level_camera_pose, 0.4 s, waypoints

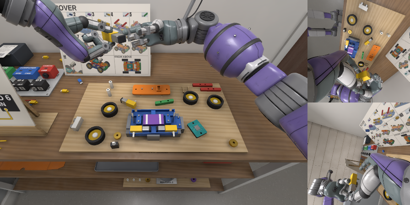R -63 162 364, -67 -21 -71, -73 35 59, 52, tips 15 1 124, 15 92 125, 7 44 75, -10 41 66. L -105 154 328, 67 20 72, -13 -91 38, 4, tips 12 -34 124, 18 -61 125, 6 -45 63, -10 -43 56. Base. Head 0 50. Camera 1255, 0 77 64, 100 0 0
R484541341433479429427535559052t500500500i500500500m500500500r500500500 L474539332567520572487409538004t500500500i500500500m500500500r500500500 B500500500 E500500

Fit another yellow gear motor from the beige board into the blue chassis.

R484541341433481428427533559051i500499500r500500499 L474538332567520572486409538000t507473489i503528487
